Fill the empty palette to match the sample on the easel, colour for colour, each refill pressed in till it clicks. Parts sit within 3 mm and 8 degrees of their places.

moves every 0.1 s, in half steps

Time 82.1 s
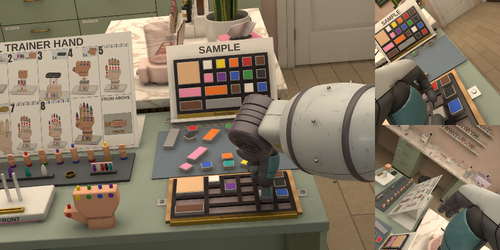C527 R511542602500600500400500499119t521486652i530630654m506630655e580553686 L525662487500600505503505400013t524466633i526418635m509446592e602582385

L500498526520500500500
L500520520513500499500
L499534508506500501500
L501528503
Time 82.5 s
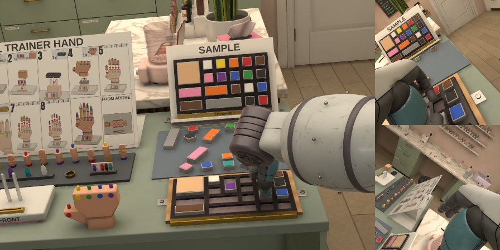C527 R511542602500600500400500499119t521486652i530630654m506630655e580553686 L525664490500599513503513401012t525464631i526418635m509446593e602585385

hold
Lt500502503
hold
L500518504t500503504
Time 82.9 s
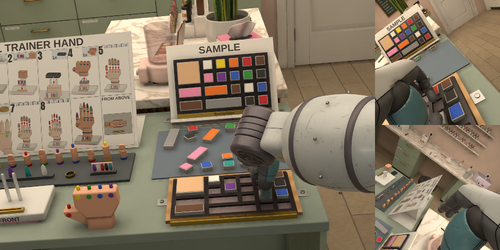C527 R511542602500600500400500499119t521486652i530630654m506630655e580553686 L525664490499599512503513401012t524464630i526418635m509446593e602585385

L500500504e498494499
L499482506503498499500t500503505
L493476510500490500500t501503504
L489478515500482500500t500500501
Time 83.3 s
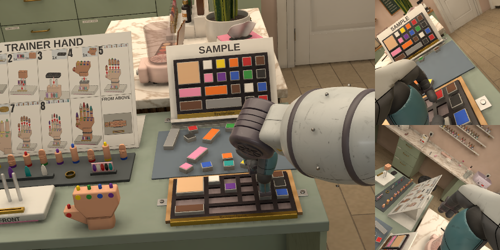C527 R511543602501600500400501499119t521486652i530630654m506630655e580553686 L524661492499599512508512401015t524468635i526418635m509446593e602583385

L481486529498474499500t500499499
L468494543496468500500t500498498
L456496557496464500500
L450498564496464500500e447484531
